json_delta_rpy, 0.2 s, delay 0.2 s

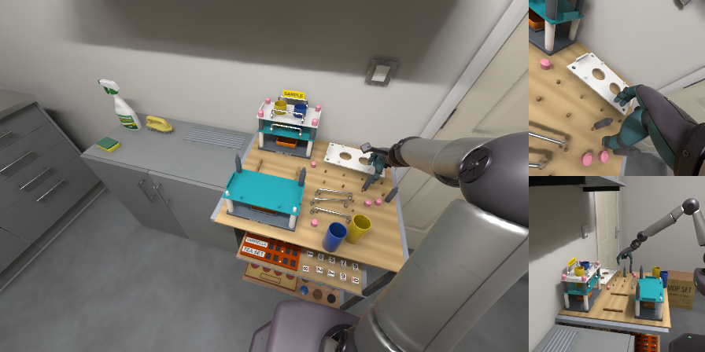R 633 -61 954, 3 0 -100, 100 0 3, 73, tips 15 3 125, 24 91 125, 6 91 125, -10 41 66, -22 40 59. Base. Camera 18 175 1517, 64 19 -75, 28 -96 0

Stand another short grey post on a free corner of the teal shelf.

{}
